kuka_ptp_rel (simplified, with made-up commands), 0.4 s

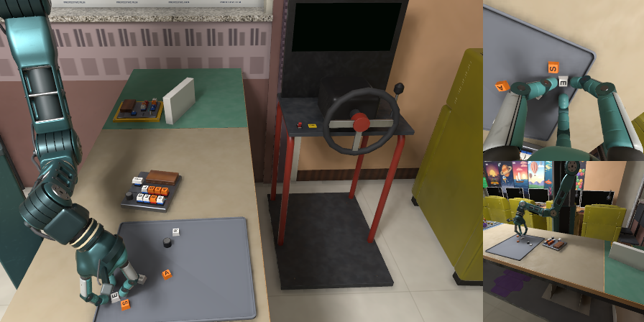R joints 108 17 90 36 -88 120, 12 -424 829, 0 0 -100, -73 68 0, 26, tips 0 -21 153, 19 11 153, -18 11 152. Torso joints 697. Base. Camera -61 -949 1495, 50 64 -58, 79 -62 1

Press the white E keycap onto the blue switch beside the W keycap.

PTP_REL {A1 -0.07, A2 -0.22, A3 -1.42, A4 0.02, A5 1.38, A6 -0.91}
GRIP(25.8)
